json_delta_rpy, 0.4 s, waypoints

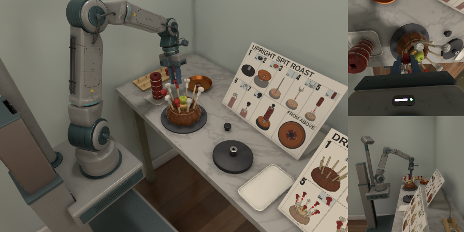R 491 8 150, -12 -27 -95, 14 -96 26, 24. Base. Camera -141 -687 786, 49 56 -67, 71 -70 -7

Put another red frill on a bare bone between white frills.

{"arm": {"position": {"x": 0.0, "y": 0.1, "z": 0.0}, "rotation": {"roll": 0.0, "pitch": 0.0, "yaw": 0.5}, "grip": 0.35}, "base": {"forward": 0.1, "left": 0.0, "turn_left": 0.0}}
